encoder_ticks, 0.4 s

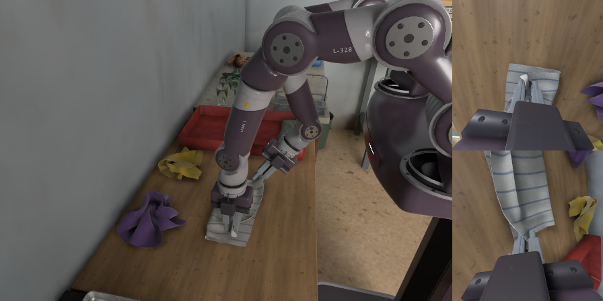R joints -15 60 28 115 0 -59 -73, 410 -95 808, 58 15 -80, 82 -8 57, 10. L joints -10 44 45 74 0 16 98, 441 123 810, 1 0 -100, 100 -2 1, 14. Torso joints 777. Base. Camera 297 685 1419, 23 -81 -55, -97 -26 -2
1875,2731,2362,3351,2050,1378,1214,10,1937,2551,2558,2890,2052,2233,3163,14,777,0,0,2048

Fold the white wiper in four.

1870,2716,2370,3371,2053,1367,1217,23,1937,2537,2568,2906,2054,2222,3161,29,777,0,0,2048
